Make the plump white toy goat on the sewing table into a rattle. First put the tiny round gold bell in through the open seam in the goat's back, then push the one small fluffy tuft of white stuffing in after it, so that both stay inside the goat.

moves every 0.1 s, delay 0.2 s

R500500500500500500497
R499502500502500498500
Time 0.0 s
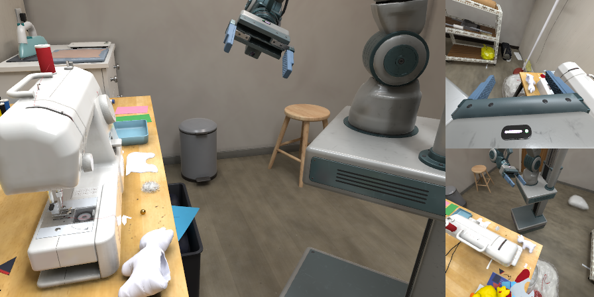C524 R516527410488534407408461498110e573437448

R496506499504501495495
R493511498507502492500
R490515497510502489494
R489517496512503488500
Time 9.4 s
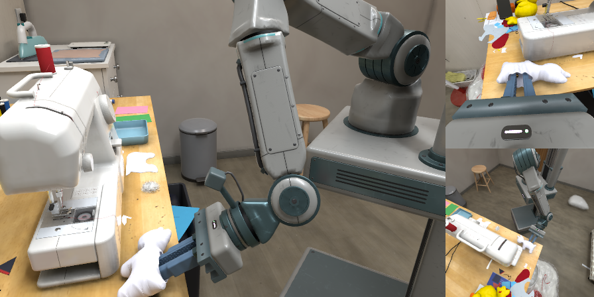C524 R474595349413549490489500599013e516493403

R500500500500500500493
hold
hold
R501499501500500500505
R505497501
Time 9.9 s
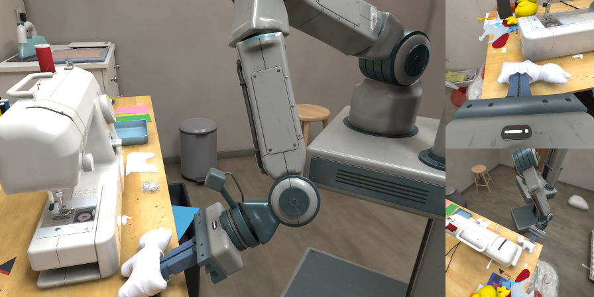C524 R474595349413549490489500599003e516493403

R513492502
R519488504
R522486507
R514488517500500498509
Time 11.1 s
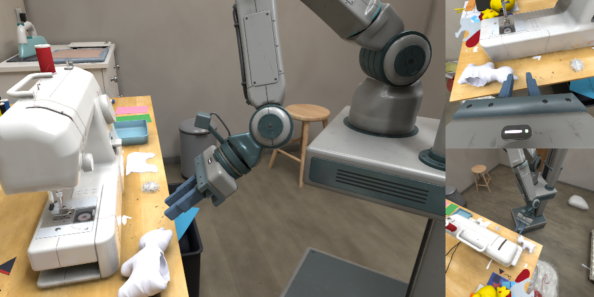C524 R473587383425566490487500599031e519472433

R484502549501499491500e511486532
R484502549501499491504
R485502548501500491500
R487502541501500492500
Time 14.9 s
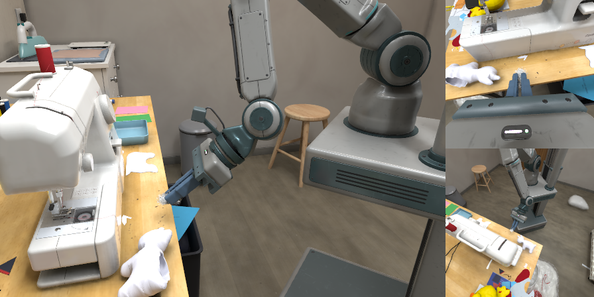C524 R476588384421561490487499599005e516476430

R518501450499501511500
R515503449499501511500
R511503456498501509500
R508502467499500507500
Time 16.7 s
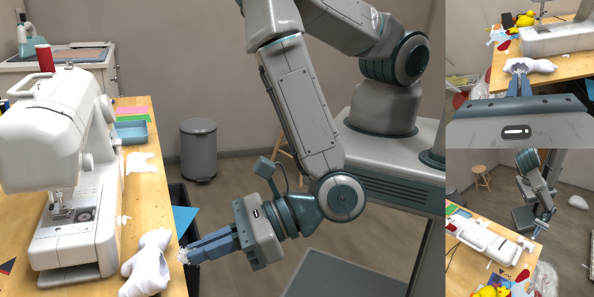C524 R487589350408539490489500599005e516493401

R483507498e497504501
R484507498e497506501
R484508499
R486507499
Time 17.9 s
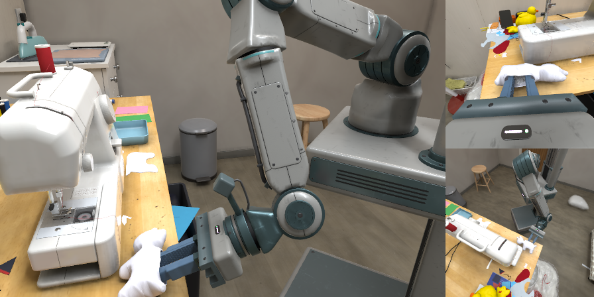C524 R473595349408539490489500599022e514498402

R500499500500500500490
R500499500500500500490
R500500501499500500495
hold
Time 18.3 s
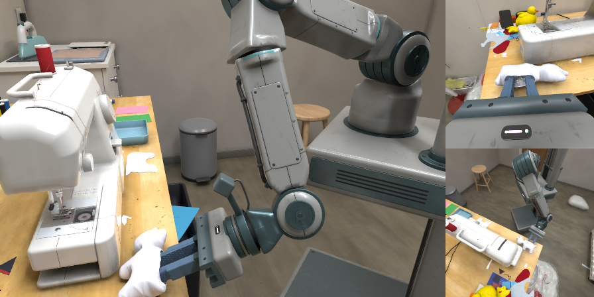C524 R473594349408539490489499599012e514498402

R500500500500500500500
hold
hold
hold
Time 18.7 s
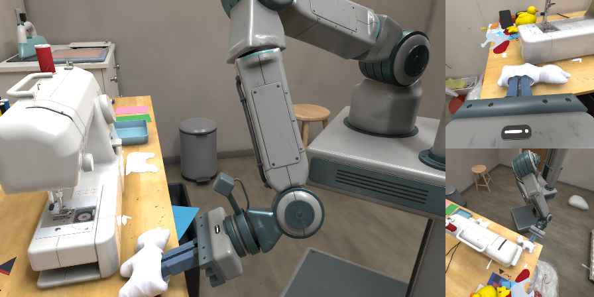C524 R473595349408539490489500599005e514498402

hold
hold
R509496501
R518492502
R524489503
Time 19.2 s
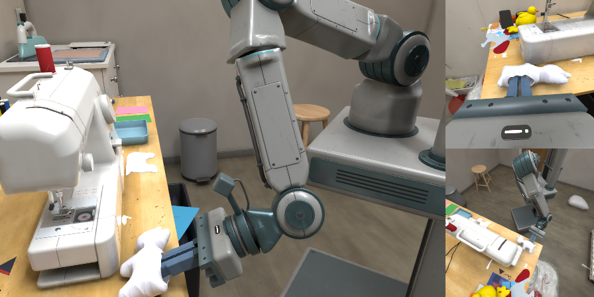C524 R474594349408539490489500599005e514497402

R525487503500500500540
R525482503500500500540
R525476503500500500540
R521477503500500500535
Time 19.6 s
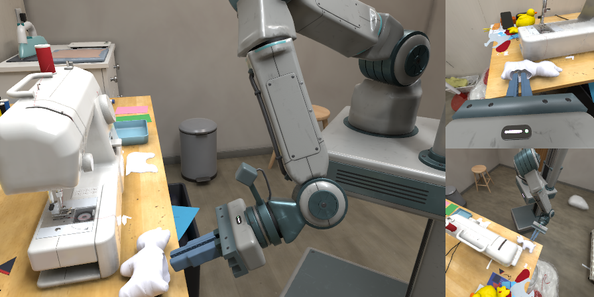C524 R484589350409539490489500599034e517492401

R515482502
R508490501
hold
hold
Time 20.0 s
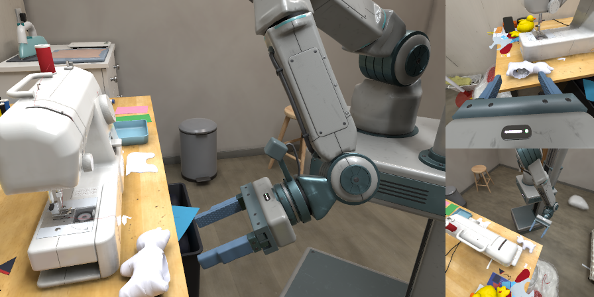C524 R492581351409539489489500599080e520485402

hold
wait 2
R500500499
hold
R500500500
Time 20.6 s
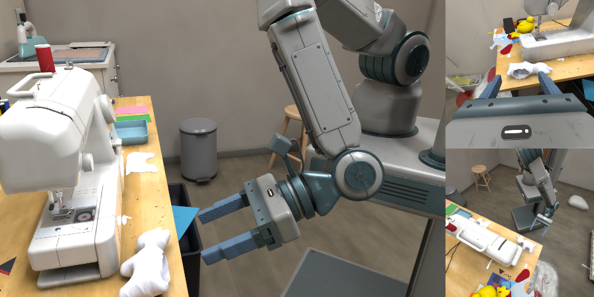C524 R492580351409539490489500599080e520485402

hold
hold
hold
hold
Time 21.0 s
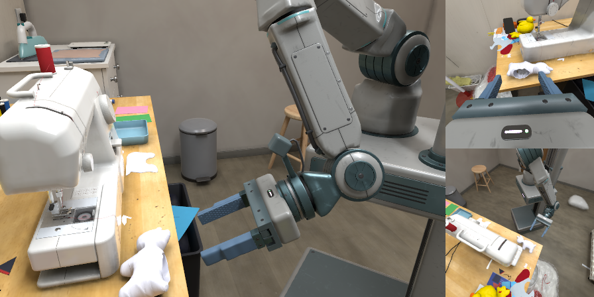C524 R492580351409539490489500599080e520486402

hold
hold
hold
hold
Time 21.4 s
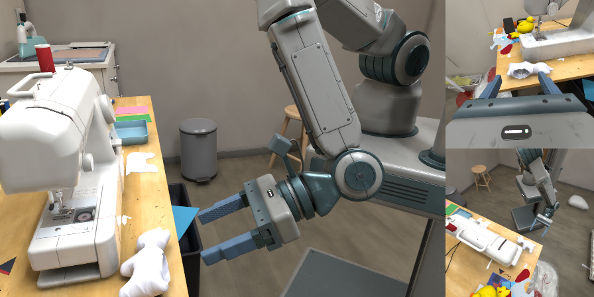C524 R492580351409539490489500599080e520486402

done
